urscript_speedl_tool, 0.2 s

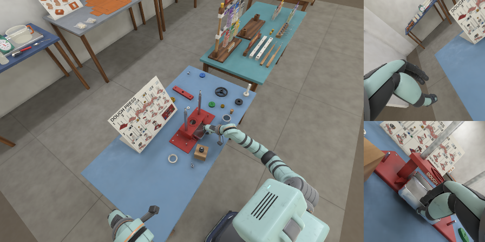R 110 984 554, -21 96 15, -78 -26 57, 0, tips 13 35 104, 18 43 105, 4 45 104. L -213 636 38, 0 100 0, 91 0 -42, 33, tips 12 -17 104, 17 -62 105, 4 -62 105. Base. Camera 1019, -4 83 55, 100 5 0

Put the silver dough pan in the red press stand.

speedl(in_tool([0.004, 0.087, 0.059, -0.26, -0.02, -0.02]), a=5) # right
rq_move(254) # right
set_thumb([0.000, 0.000, 0.000]) # right
set_index([0.000, 0.000, 0.000]) # right
set_middle([0.000, 0.000, 0.000]) # right
speedl(in_tool([0.000, 0.000, 0.000, 0.00, 0.00, 0.00]), a=5) # left
rq_move(150) # left
set_thumb([0.000, 0.000, 0.000]) # left
set_index([0.000, 0.000, 0.000]) # left
set_middle([0.000, 0.000, 0.000]) # left
set_base([0.000, 0.000, 0.00])
